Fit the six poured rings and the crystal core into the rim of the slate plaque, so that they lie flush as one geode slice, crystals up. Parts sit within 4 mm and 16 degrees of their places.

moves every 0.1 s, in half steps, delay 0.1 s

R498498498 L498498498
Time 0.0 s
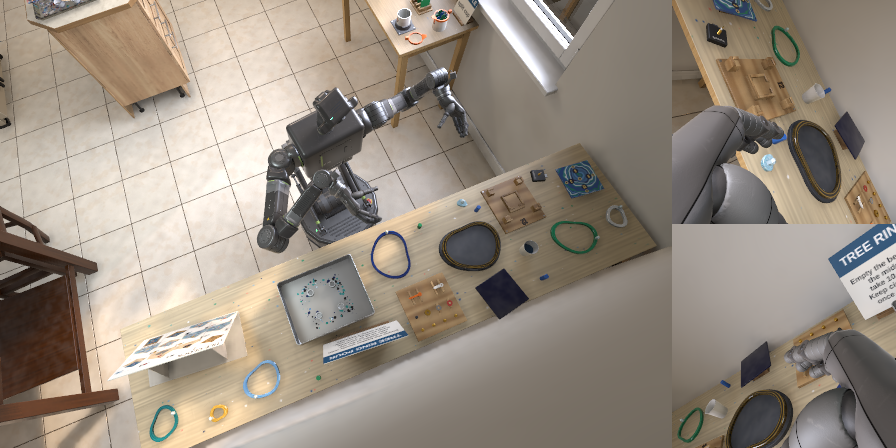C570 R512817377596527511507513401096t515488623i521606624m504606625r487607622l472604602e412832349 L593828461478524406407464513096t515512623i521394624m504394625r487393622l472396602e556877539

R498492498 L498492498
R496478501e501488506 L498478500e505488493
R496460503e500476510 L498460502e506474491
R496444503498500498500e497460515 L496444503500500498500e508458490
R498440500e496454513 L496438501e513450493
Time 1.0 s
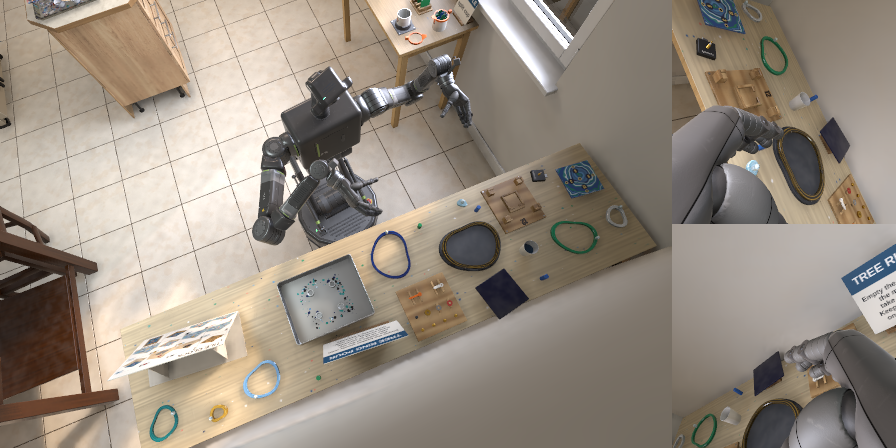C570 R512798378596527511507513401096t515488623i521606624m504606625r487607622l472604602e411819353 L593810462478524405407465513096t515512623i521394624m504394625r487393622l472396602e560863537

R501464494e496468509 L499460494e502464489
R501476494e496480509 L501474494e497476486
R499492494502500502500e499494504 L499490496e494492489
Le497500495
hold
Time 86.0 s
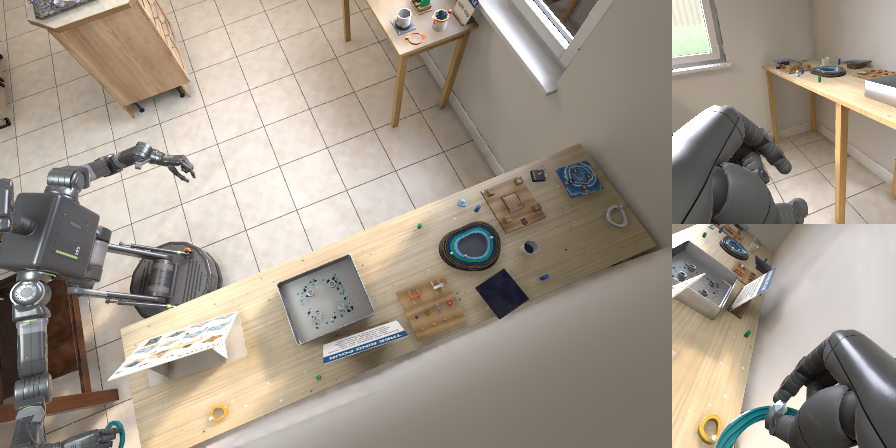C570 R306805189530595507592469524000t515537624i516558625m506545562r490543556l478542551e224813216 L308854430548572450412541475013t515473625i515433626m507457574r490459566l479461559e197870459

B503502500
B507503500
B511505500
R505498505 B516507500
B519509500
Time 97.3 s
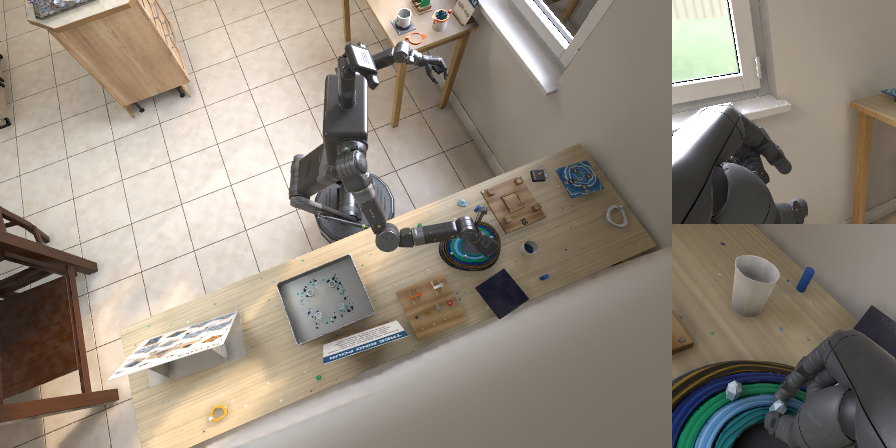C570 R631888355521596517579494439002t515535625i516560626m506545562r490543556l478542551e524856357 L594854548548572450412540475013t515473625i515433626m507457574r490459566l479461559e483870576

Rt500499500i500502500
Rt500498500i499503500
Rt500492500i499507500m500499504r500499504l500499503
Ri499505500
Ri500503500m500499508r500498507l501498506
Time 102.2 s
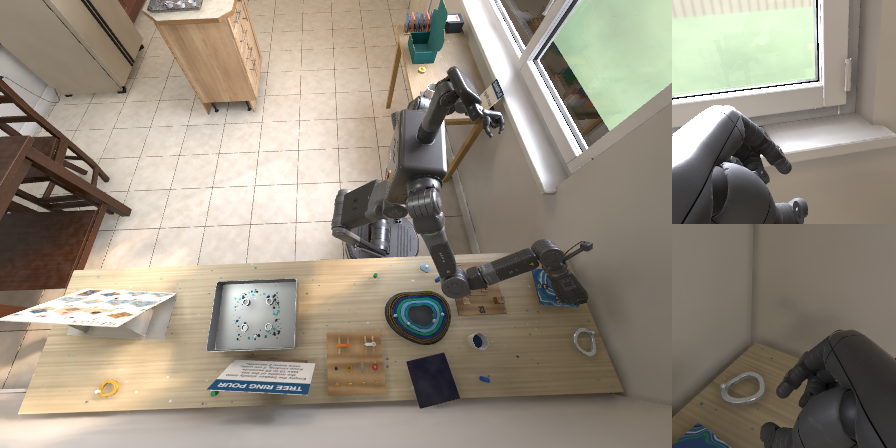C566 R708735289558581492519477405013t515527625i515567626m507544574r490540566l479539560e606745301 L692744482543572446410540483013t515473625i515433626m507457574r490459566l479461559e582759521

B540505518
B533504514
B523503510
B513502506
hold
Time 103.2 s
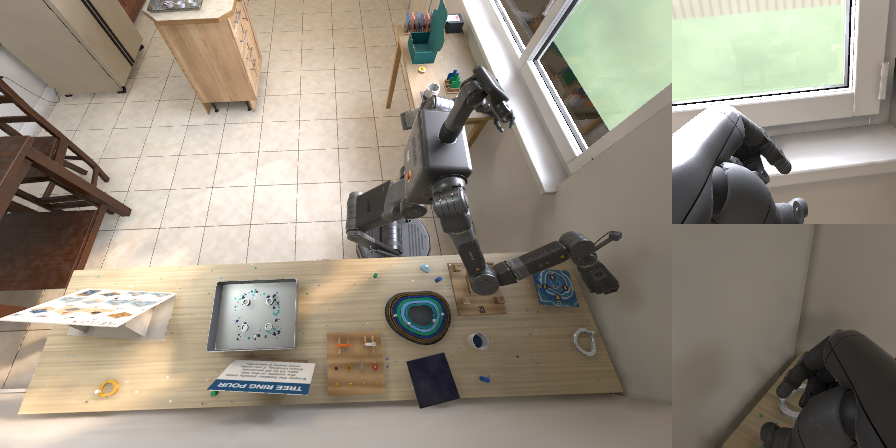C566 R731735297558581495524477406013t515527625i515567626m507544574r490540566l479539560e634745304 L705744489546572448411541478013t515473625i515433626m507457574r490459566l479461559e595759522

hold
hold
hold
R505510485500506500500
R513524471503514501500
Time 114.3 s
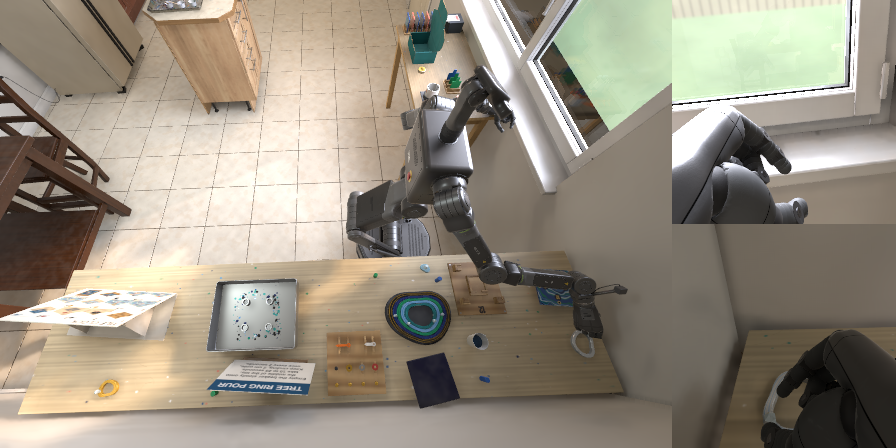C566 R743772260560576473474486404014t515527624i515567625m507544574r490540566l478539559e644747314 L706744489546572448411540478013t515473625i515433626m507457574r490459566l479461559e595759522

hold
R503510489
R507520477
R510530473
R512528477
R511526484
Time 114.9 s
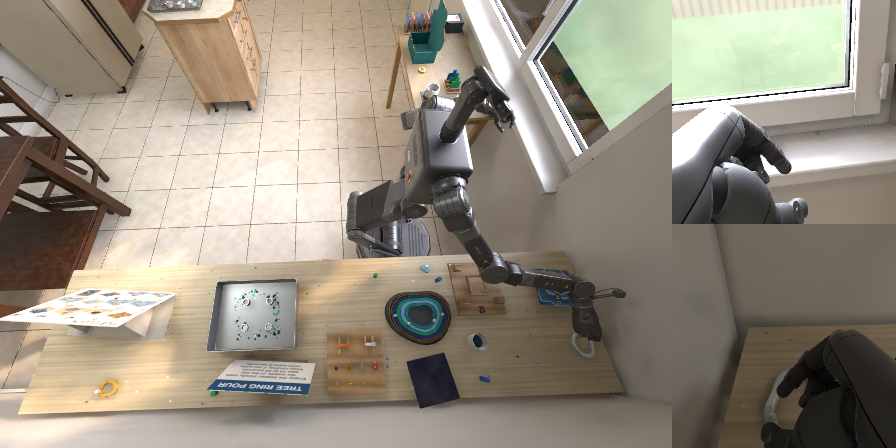C566 R744776257560576473474486404014t515527624i515567625m507544574r490540566l478539559e646745315 L706744489546572448411540478013t515473625i515433626m507457574r490459566l479461559e595759522

R511520491
R510518497
R506514499
R504508500
hold
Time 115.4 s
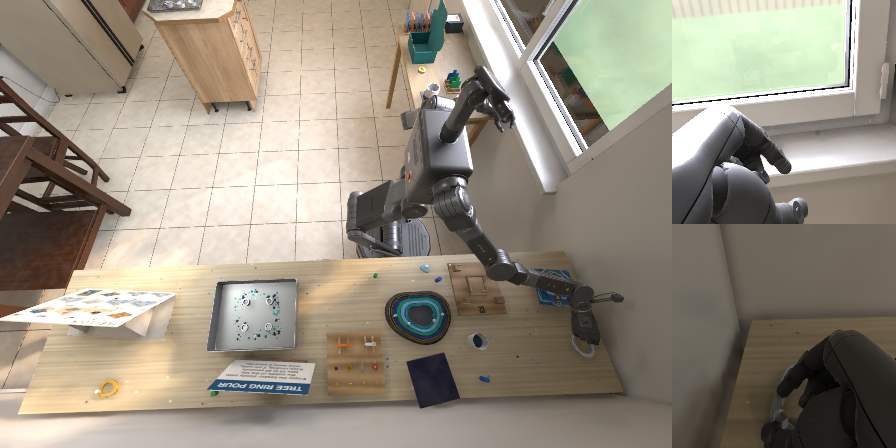C566 R747781255560576473474486404014t515527624i515567625m507544574r490540566l478539559e650743317 L706744489546572448411540478013t515473625i515433626m507457574r490459566l479461559e595759522

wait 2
Rt500501500i500499500
Rt500503500i500496500
hold
Rt500503500i500496500
Rt500503500i500496500
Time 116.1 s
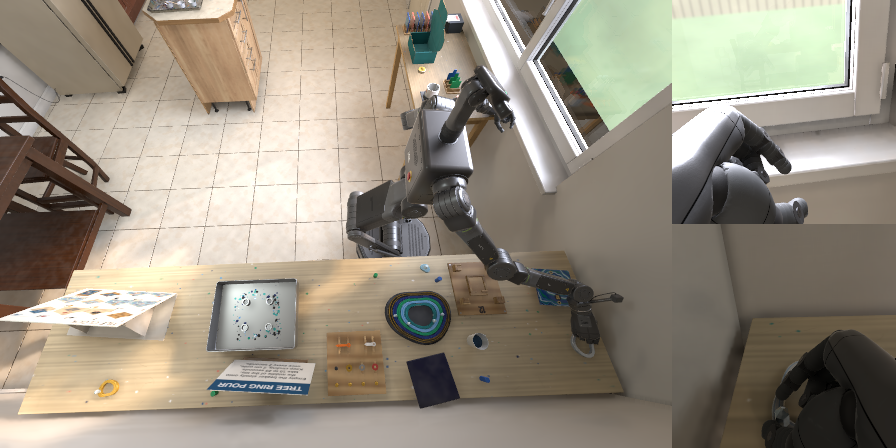C566 R747782255560576473474486404010t515529624i515564625m507544574r490540566l478539559e650742317 L706744489546572448411540478013t515473625i515433626m507457574r490459566l479461559e595759522

Ri500496500
Rt500503500i501496500
Rt500503500i501496500
Ri501496500
Rt500503500i500496500
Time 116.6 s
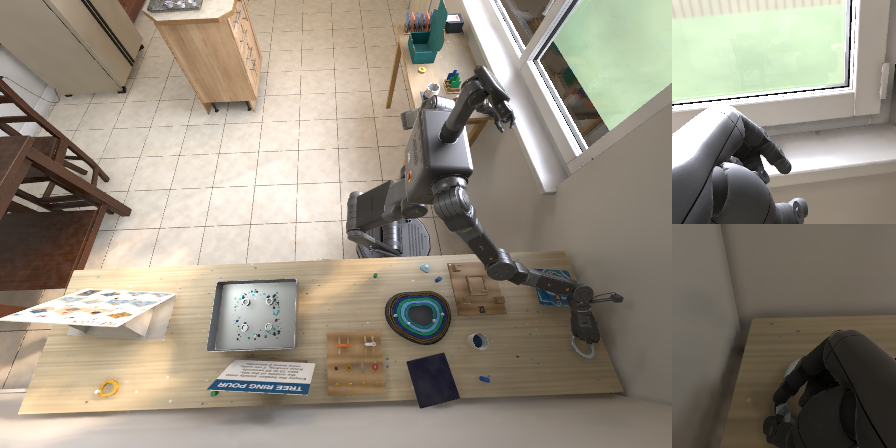C566 R747782255560576473474486404003t515533624i516559626m507544574r490540566l478539559e650742317 L706744489546572448411540478013t515473625i515433626m507457574r490459566l479461559e595759522

Rt500503500i500496500
Rt500503500i500495500
Rt500502500i501496499
Rt500506498i501492497m500499498r500501498l500501498
Rt500507497m500500497r500500497l501500497
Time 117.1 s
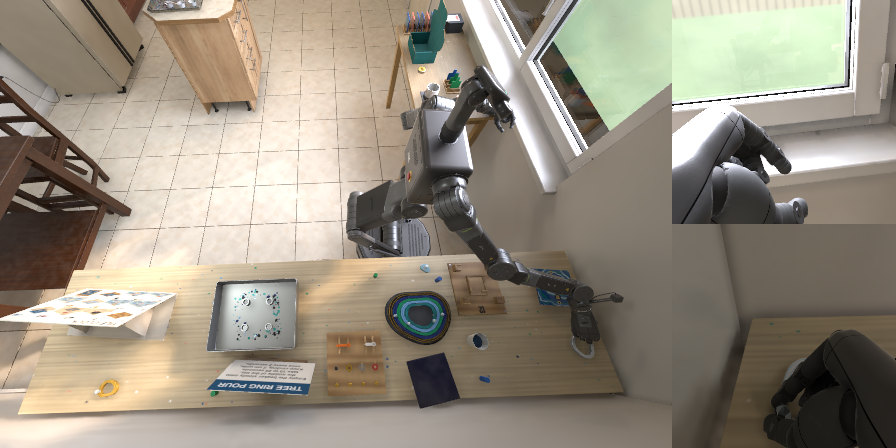C566 R747782255560576473474486404000t515534624i516554626m507544574r490540566l478539559e650742317 L706744489546572448411540478013t515473625i515433626m507457574r490459566l479461559e595759522

Rt500509497i501492497m500500497r500500497l501501497
R500496500t500504499i500497499m500500497r500500497l501501498
R500490500t500500501i500501501m499500503r500500503l500500503
R500482500t500501501i500501501
R499464498t500502501i500500501
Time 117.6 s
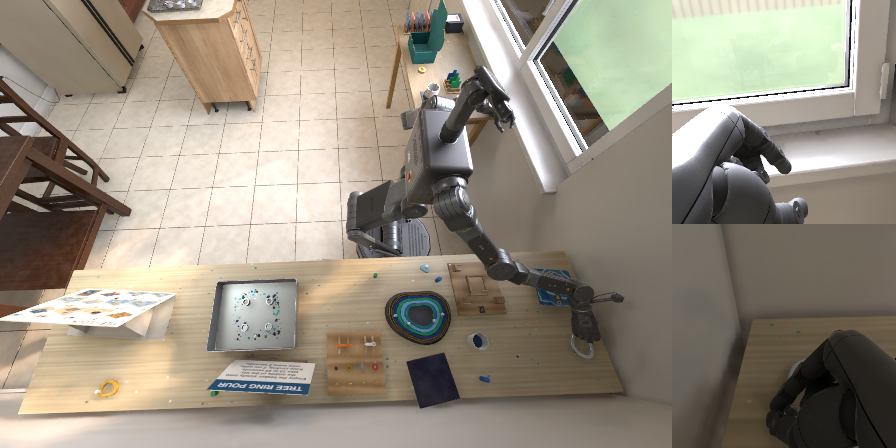C566 R747781255560576473474486404000t515538623i517551625m506544572r490540564l479539557e650742317 L706744489546572448411540478013t515473625i515433626m507457574r490459566l479461559e595759522

R498446501t500503500m500500501
R497416507500494500500t500504500e481496472
R496418512500492500500t500502499i500497499
R495448508t501508498i501491497m500500498r500500498l500500499
Rt501505498i501494498m500500497r500500497l501500497
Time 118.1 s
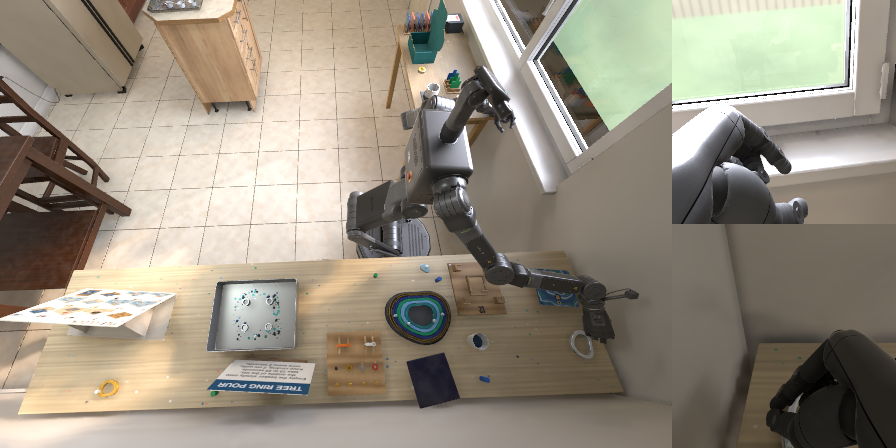C566 R747766256560576475477486404000t515539624i517551626m506544574r490540566l479539560e647742312 L706744489546572448411540478013t515473625i515433626m507457574r490459566l479461559e595759522

Rt501505499m500500497
R499498503m500500497r500500498
R488484523502502511500t500502499i500500499m500500499
R473466549505506523500t500495499i499510501m500500501r500500501l500500501
R464454568508508533500t500489499i498517501m500500504r500500502l500500502
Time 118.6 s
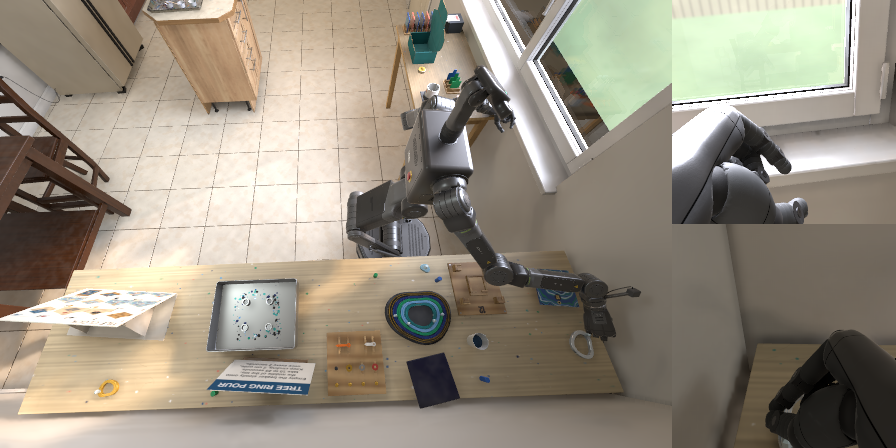C566 R745765259557578475477486404000t515538625i517549625m506544570r490540563l479539557e646742312 L706744489546572448411540478013t515473625i515433626m507457574r490459566l479461559e595759522

R462452572509508534500t500489500i498519502
R473466552507506526500i498515500r500500502l500500502
R488482526504504514500i499506499
Ri500501499
hold
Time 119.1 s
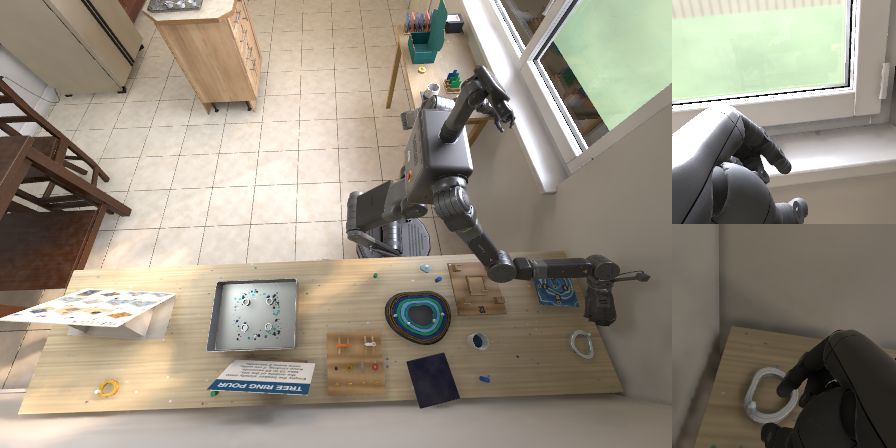C566 R738757270540589476475486404014t515527624i515568626m506544574r490540566l479539559e649741314 L706744489546572448411540478013t515473625i515433626m507457574r490459566l479461559e595759522

hold
hold
hold
B502493501
B504480504
R500502496 B507468507
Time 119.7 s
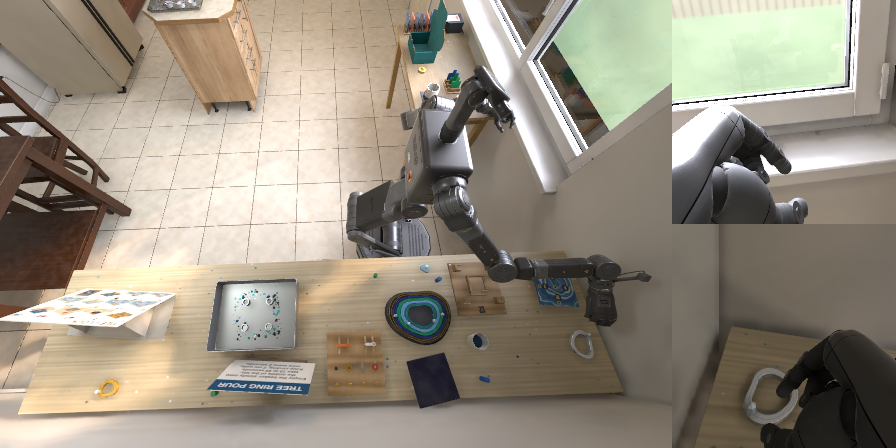C566 R739757270540589476475485404014t515526624i515567626m506544574r490540566l479539559e650741314 L706744489546572448411540478013t515473625i515433626m507457574r490459566l479461559e595759521

B508464508
B507471506
hold
hold
hold
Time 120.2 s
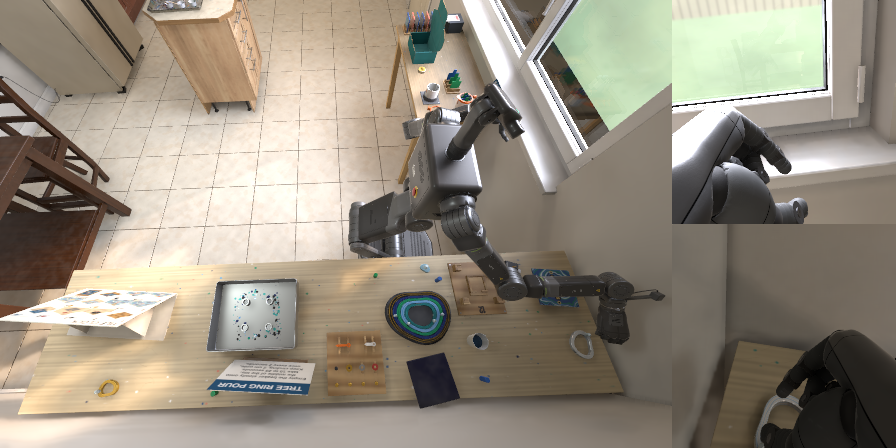C566 R744759256540589478477487404014t515526624i515567626m506544574r490540566l479539559e654741301 L707744474547573450412541477013t515473625i515433626m507457574r490459566l479461559e595759507

hold
hold
hold
hold
hold
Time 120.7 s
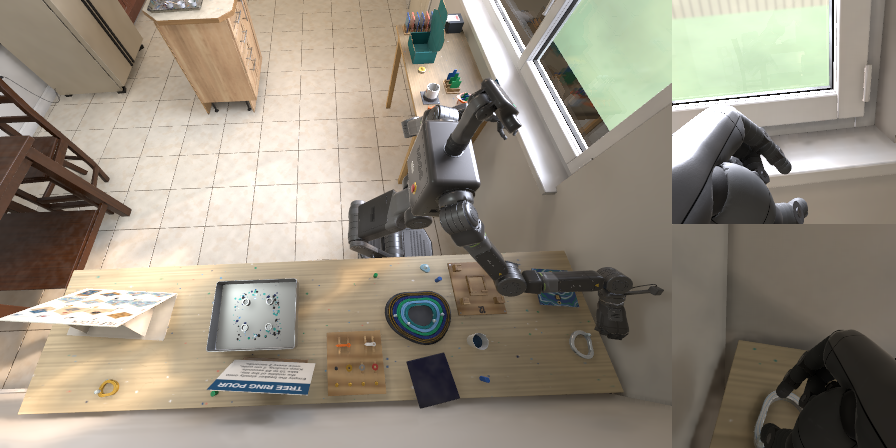C566 R744758259540589477477486404014t515526624i515567626m506544574r490540566l479539559e654741302 L706744477547572449412541476013t515473625i515433626m507457574r490459566l479461559e595759508

hold
Rt500501500
hold
R499506498
R499536498501500502500
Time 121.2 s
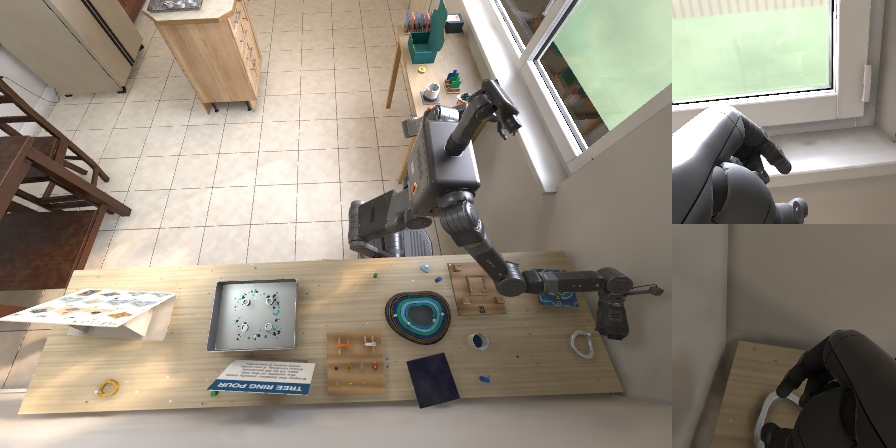C566 R744757259540589477477486404014t515527624i515567626m506544574r490540566l479539559e654741302 L706744478547572449412540476013t515473625i515433626m507457574r490459566l479461559e595759508

R496564498502500503500
R497572499
R497560499
R498534501
hold
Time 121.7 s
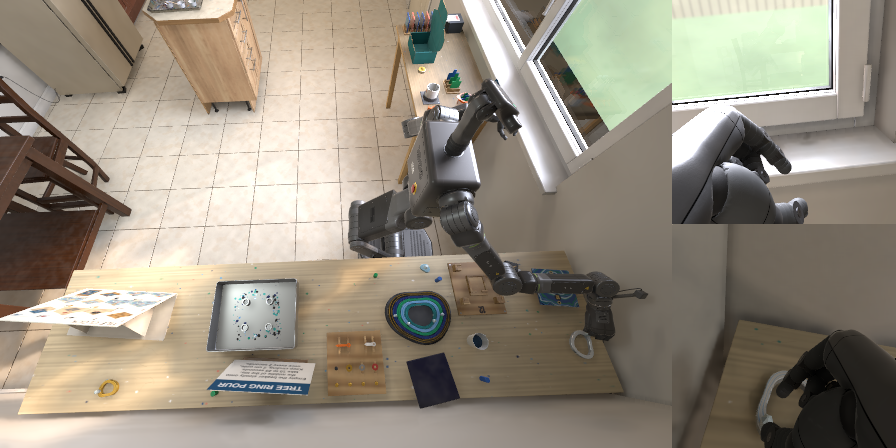C566 R743771259539590478477486404013t515527624i515567626m506544574r490540566l479539559e653744303 L706744477547572449412540476013t515473625i515433626m507457574r490459566l479461559e595759508

hold
R500498500
hold
R500506493
R501518483501498502500
R503528475
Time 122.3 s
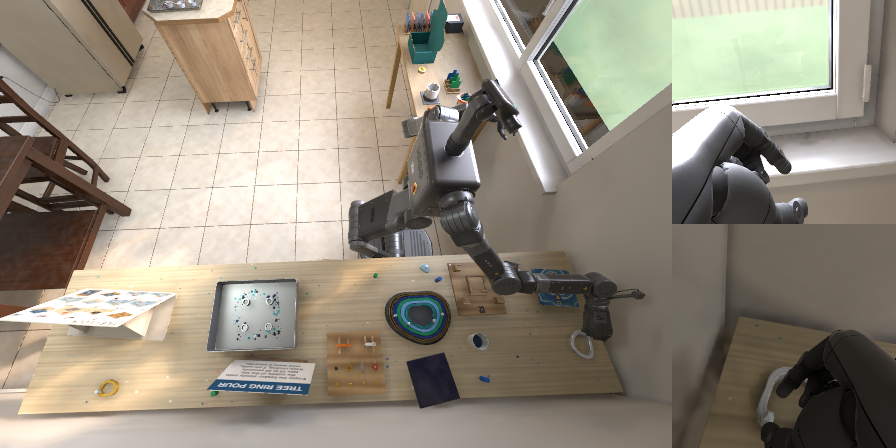C566 R743772258539590478478486404013t515527624i515567626m506544574r490540566l479539559e652745304 L706744477547572449412540476013t515473625i515433626m507457574r490459566l479461559e595759508

R506532475
R506530482
R506526491
R505520497
R506516499
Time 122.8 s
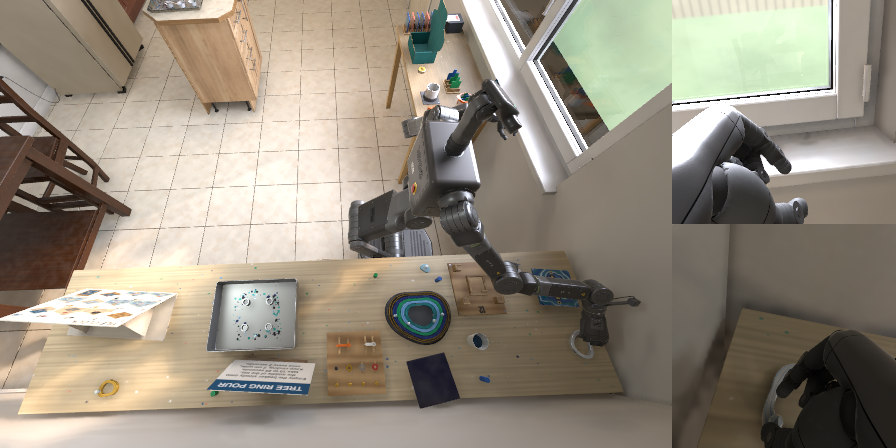C566 R745780254538590479479487403013t515527624i515567626m506544574r490540566l479539559e654744304 L706744477547572449412540476013t515473625i515433626m507457574r490459566l479461559e595759508

R503512498
hold
hold
hold
Rt500504500i500496500
Rt500505500i500494500
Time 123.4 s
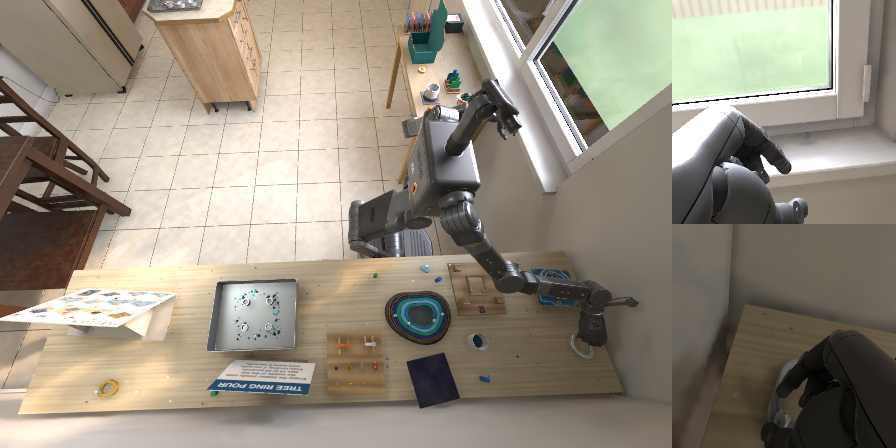C566 R745782254538590479478486403013t515528625i515567626m506544574r490540566l479539559e655743305 L706744477547572449412540476013t515473625i515433626m507457574r490459566l479461559e595759508

Rt500505500
Rt500505500i500494500
Rt500505500i500494500
Rt500505500i501494500
Rt500505500i501494500
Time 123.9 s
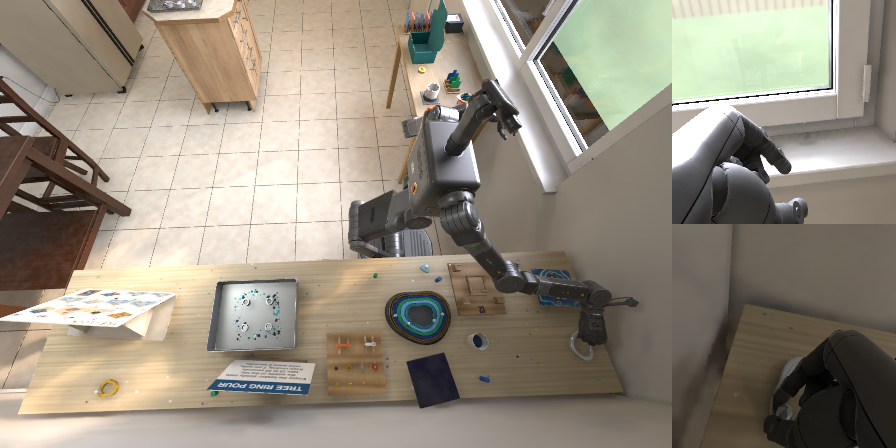C566 R745782254538590479478486403002t515534625i516558626m506544574r490540566l479539559e655743305 L706744477547572449412540476013t515473625i515433626m507457574r490459566l479461559e595759508

Rt500505499i501493499
Rt500505500
Rt500505500
hold
Rt500505498i501494498m500500499
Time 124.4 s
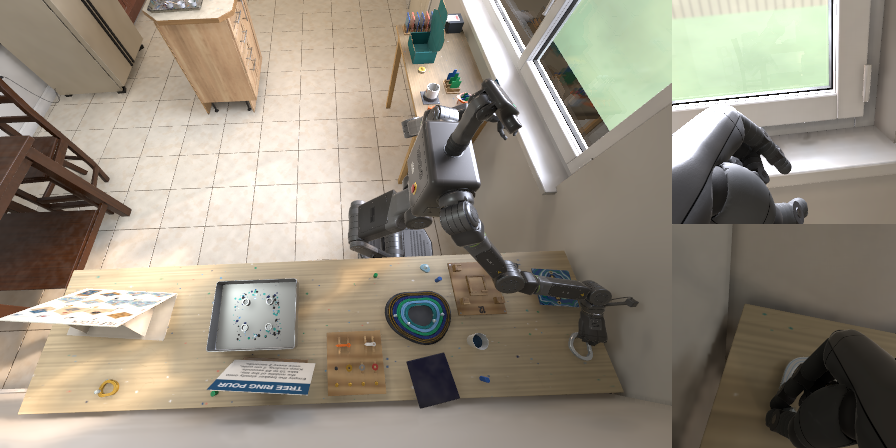C566 R745782254538590479478486403000t515540625i517552626m506544574r490540566l479539559e655743305 L706744477547572449412540476013t515473625i515433626m507457574r490459566l479461559e595759508

Rt501510496i502488496m500500497r500500498l500500498
Rt502515494i503483494r500500497
Rm500500497l501500497
Rm500500497r500500497l501501497
Rt501513496i502488496m500500497r500500497
Rt501512496i502489496m500500497r500500497l500500498
R500496500t501508498i501494498m500500497r500500497l500500498
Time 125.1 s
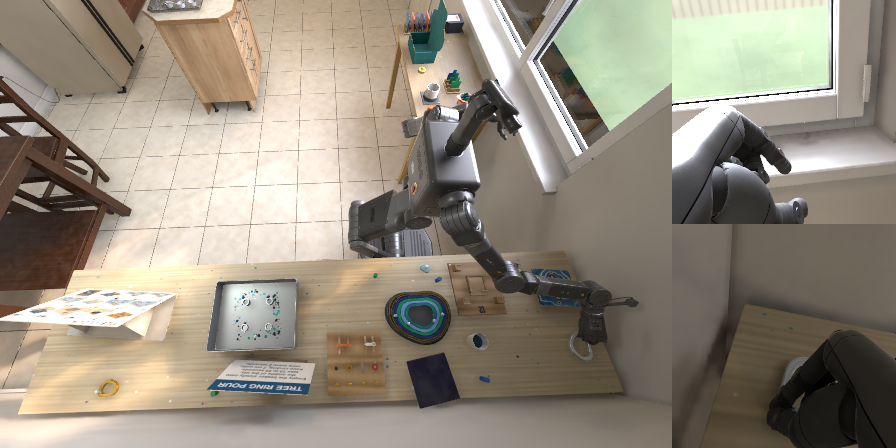C566 R745782254538590479478486403000t514540625i517550625m506544569r490540561l479540555e655743305 L706744477547572449412540476013t515473625i515433626m507457574r490459566l479461559e595759508

R500490500t501503500i500501501m500500499r499501500l499500500
R500480500t501505499i500499500m500500503r499501502l500500502
R498462501t501511497i501493498
R498440501500498500500t502514495i502488496m500500501r500501500l501500500
R497412507500494500500t502514495i502487495m500500497r500501498l500501498
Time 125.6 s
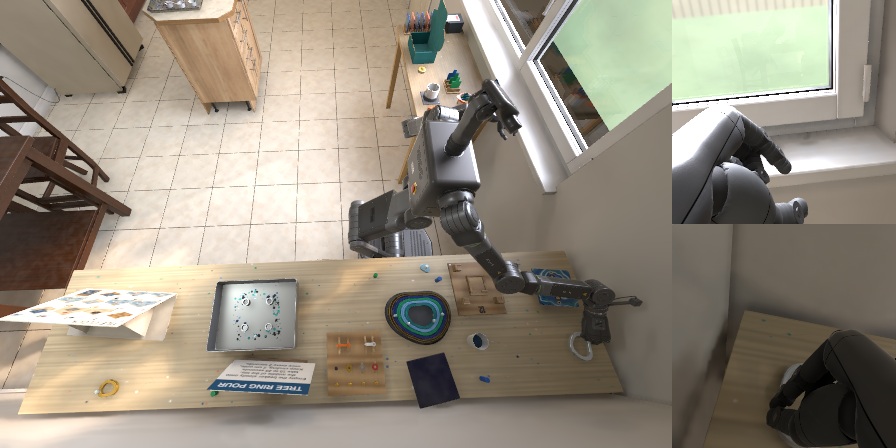C566 R745777254538590479478486403000t514541625i517552626m506544570r490541562l478540556e655743305 L706744477547572449412540476013t515473625i515433626m507457574r490459566l479461559e595759508

R495396515499486498500t501509497i501491497r500500497l501501498e484490470
R492408528498474497500t501501499i500501500r500501498l500500499
R486436539496464498500m500500502r500500502l501499502
R486460546498458497500t501502499m500500504r500500504l500499503
R487466548497456495500m500500505r500499505l500499504
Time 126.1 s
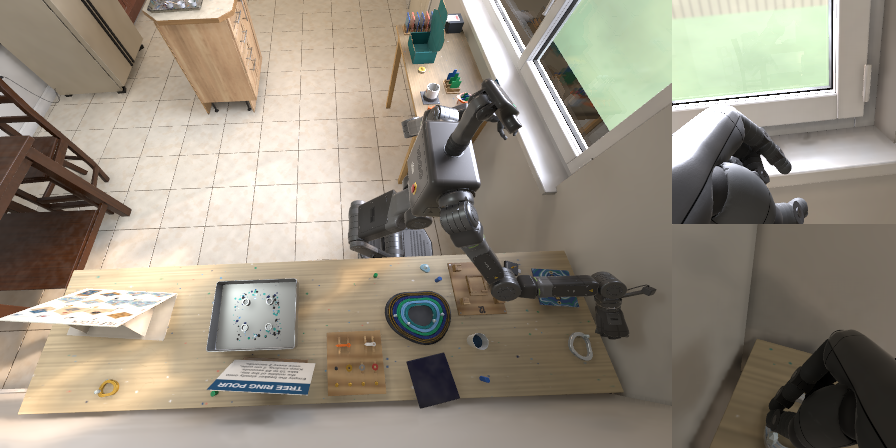C566 R744758260543589485496485401000t514539625i517550625m506544568r490541561l479540555e649743298 L706744477547572449412540476013t515473625i515433626m507457574r490459566l479461559e595759508

R487466545497456495500m500500504
R486468546497456495500m500500503
R487466545500456496500r500500501l501500501
R488468547498456497500r500500501e457498468
R488466547498458497500
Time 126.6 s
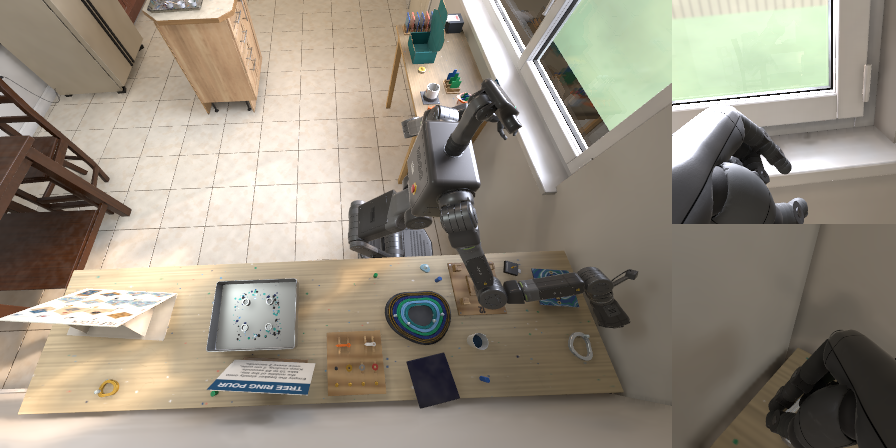C566 R741750272549587500531482407000t514539625i517550625m506544573r490540565l479539559e638747291 L706744477547572449412540476013t515473625i515433626m507457574r490459566l479461559e595759508

R488468547497458495500
R487466545499456494500
R489468544500456496500
R489466544498456497500
R490468546498458497500i500502500
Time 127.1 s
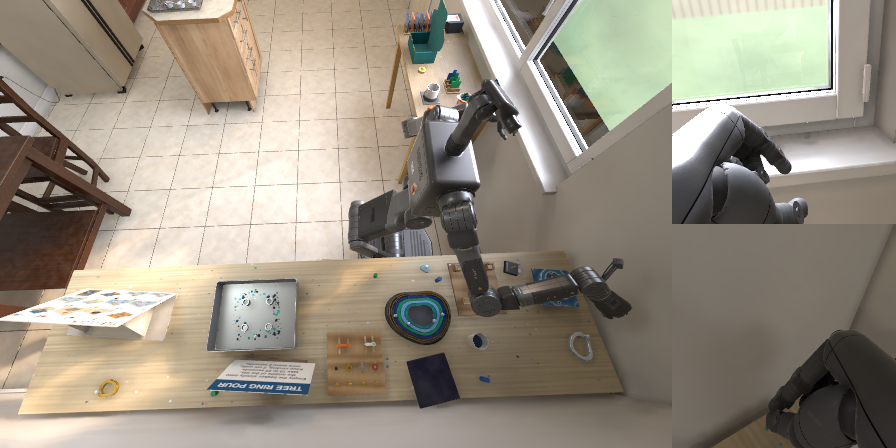C566 R738743283550585516561479423000t514539625i517550625m506544573r490540565l479539559e630745285 L706744477547572449412541476013t515473625i515433626m507457574r490459566l479461559e595759508

R488468547497458495500
R490468546499458494500
R491474536498466497500
R495480526499474498500
R498488515499486498500
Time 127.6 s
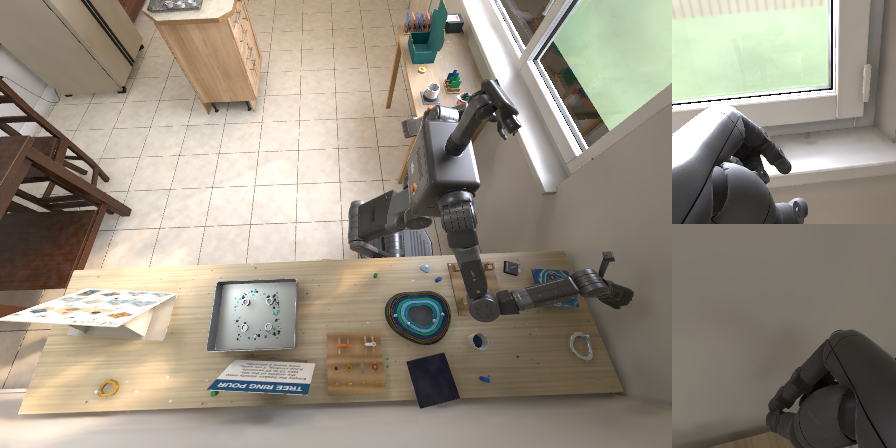C566 R735736294546584529581475447000t514539625i518550625m506544573r490540565l479539559e626741280 L706744477547572449412541476013t515473625i515433626m507457574r490459566l479461559e595759508

hold
hold
Rt500503499
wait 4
R503500501
hold
R500500500
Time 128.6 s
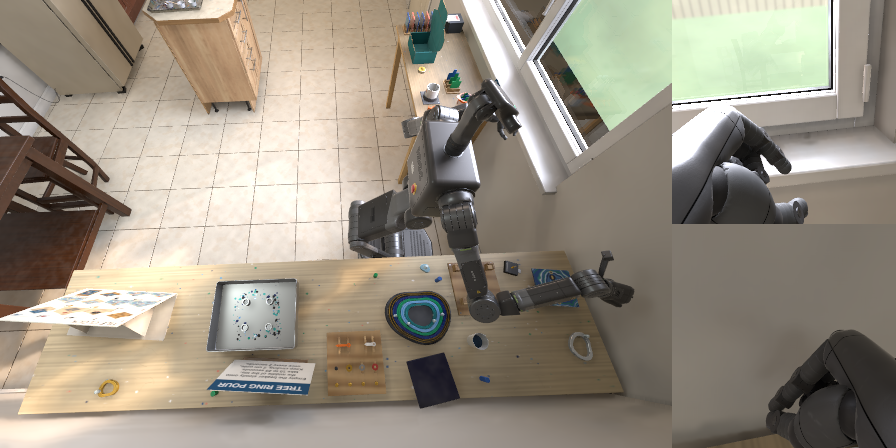C566 R735735295545584531583474450000t514538625i518550625m506544573r490540565l479539559e626740280 L706744477547572449412541476013t515473625i515433626m507457574r490459566l479461559e595759508

R500500500
hold
hold
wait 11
R500504493501508502500
R502510485501516502500t500498499i499507501
